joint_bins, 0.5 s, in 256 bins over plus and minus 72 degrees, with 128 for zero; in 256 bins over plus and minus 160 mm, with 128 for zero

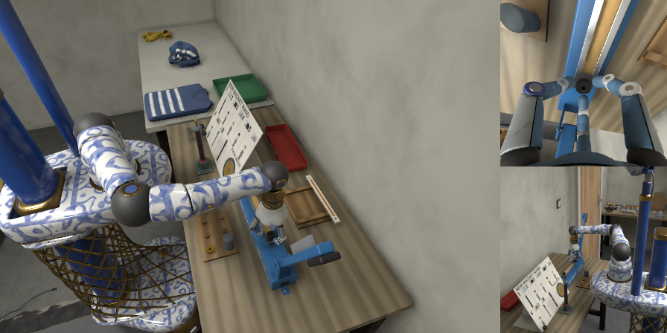R joints 78 88 84 88 -88 85 23, 486 -309 870, -1 -1 -100, 97 -23 0, 32, tips 0 -24 146, 21 12 146, -21 12 147. Torso joints 583. Base. Camera 292 -780 1642, 20 69 -69, 95 -30 -2

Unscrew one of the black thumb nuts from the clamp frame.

128 125 126 129 130 126 231 57 128 128 128 128 128 128 128 128 128 125 128 128 128
